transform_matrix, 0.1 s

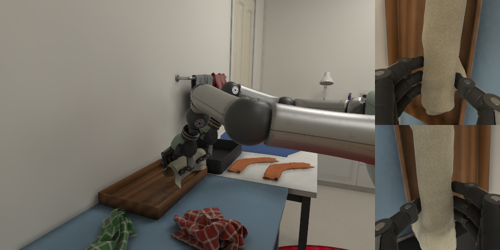R 723 -78 114, 47 20 -86, 88 -1 48, 36, tips 0 -28 145, 23 26 147, 0 26 146, -23 26 146. L 727 70 116, 47 -20 -86, -87 1 -49, 36, tips 0 28 145, 23 -25 147, 0 -26 147, -23 -27 147. Camera 283 869 448, 43 -88 -19, -90 -44 0
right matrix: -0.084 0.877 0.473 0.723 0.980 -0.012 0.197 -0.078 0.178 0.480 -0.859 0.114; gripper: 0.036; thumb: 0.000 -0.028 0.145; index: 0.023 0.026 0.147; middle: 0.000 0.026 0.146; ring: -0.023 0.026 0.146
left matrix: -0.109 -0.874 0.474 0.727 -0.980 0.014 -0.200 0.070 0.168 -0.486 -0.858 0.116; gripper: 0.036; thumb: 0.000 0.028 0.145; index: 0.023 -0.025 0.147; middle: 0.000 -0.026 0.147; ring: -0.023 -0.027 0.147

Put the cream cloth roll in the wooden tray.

right matrix: -0.094 0.874 0.477 0.726 0.981 0.001 0.193 -0.078 0.168 0.486 -0.858 0.115; gripper: 0.021; thumb: 0.000 -0.009 0.139; index: 0.023 0.015 0.144; middle: 0.000 0.014 0.143; ring: -0.023 0.015 0.144
left matrix: -0.102 -0.871 0.481 0.732 -0.979 0.002 -0.204 0.070 0.177 -0.492 -0.853 0.116; gripper: 0.022; thumb: 0.000 0.008 0.138; index: 0.023 -0.016 0.143; middle: 0.000 -0.015 0.144; ring: -0.023 -0.014 0.143
